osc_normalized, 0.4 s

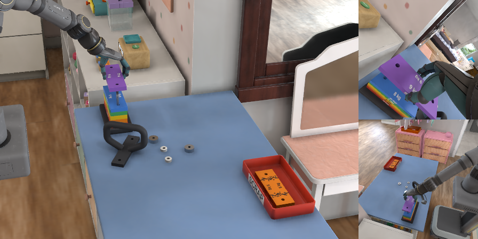R 477 271 174, 0 0 -100, 100 -2 0, 49, tips 13 10 105, 20 71 105, 5 71 105. Base. Camera 209 -1489 1081, 23 82 -52, 96 -26 2

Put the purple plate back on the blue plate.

[-0.003, -0.004, -0.066, -0.001, 0.002, 0.014, 0.15, 0.000, 0.000, 0.000, 0.000, 0.000, 0.000, 0.000, 0.000, 0.000, 0.000, 0.000, 0.000]
